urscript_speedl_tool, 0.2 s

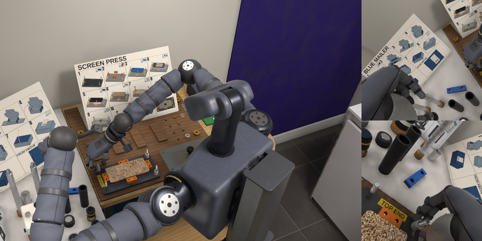R -224 1263 1058, -3 100 4, -90 -1 -44, 7, tips 15 35 124, 23 58 125, 6 56 125, -10 43 56, -22 42 51. L -286 990 846, 0 100 0, 54 0 -84, 14, tips 15 -27 124, 15 -67 125, 6 -43 74, -10 -40 66, -21 -39 60. Base. Camera 1311, 5 68 73, 100 -7 0

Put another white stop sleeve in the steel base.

speedl(in_tool([0.002, -0.001, 0.024, 0.00, 0.00, 0.00]), a=5) # right
rq_move(255) # right
set_thumb([0.000, 0.000, 0.000]) # right
set_index([0.000, 0.000, 0.000]) # right
set_middle([0.000, 0.000, 0.000]) # right
set_ring([0.000, 0.000, 0.000]) # right
set_little([0.000, 0.000, 0.000]) # right
speedl(in_tool([0.000, 0.000, 0.000, 0.00, 0.00, 0.00]), a=5) # left
rq_move(219) # left
set_thumb([0.000, 0.000, 0.000]) # left
set_index([0.000, 0.000, 0.000]) # left
set_middle([0.000, 0.000, 0.000]) # left
set_ring([0.000, 0.000, 0.000]) # left
set_little([0.000, 0.000, 0.000]) # left
set_base([0.000, 0.000, 0.00])
